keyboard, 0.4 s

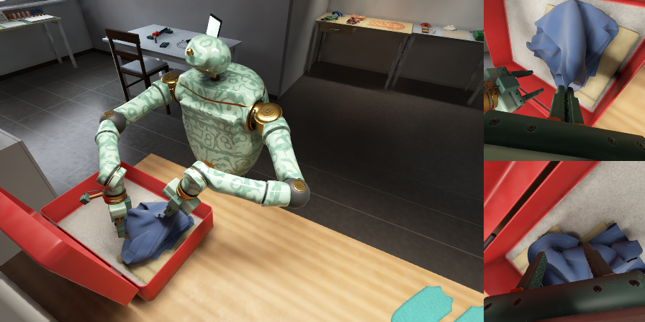R -404 770 537, -8 97 -21, -52 14 85, 62. L -226 698 552, -56 83 4, 73 51 -45, 3. Base. Camera 895, 2 65 76, 100 -3 0

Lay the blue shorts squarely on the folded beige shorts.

R> d6 f39 s17 i6 e9 j2 x8 L> x2
